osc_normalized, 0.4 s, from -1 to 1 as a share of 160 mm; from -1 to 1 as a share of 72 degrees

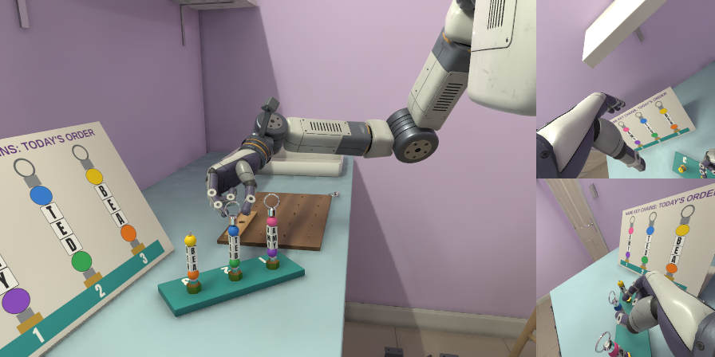R 480 -79 129, -36 72 -59, 89 45 2, 10, tips 16 29 124, 16 66 124, 6 43 73, -10 40 65, -21 39 58. L 625 -18 495, 0 0 -100, -100 0 0, 96, tips 15 12 123, 21 -106 124, 4 -106 125, -13 -107 122, -28 -104 102. Camera 281 565 364, 21 -94 -26, -98 -21 -2

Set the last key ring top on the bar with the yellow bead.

[-0.142, -0.553, -0.043, -0.229, -0.087, -0.151, 0.81, -0.003, 0.008, 0.000, 0.000, -0.005, 0.000, -0.003, -0.001, 0.002, -0.005, -0.001, 0.002, 0.002, -0.001, -0.003, 0.000, 0.000, 0.000, 0.000, 0.000, 0.000, -1.00, 0.000, 0.000, 0.000, 0.000, 0.000, 0.000, 0.000, 0.000, 0.000, 0.000, 0.000, 0.000, 0.000, 0.000, 0.000]
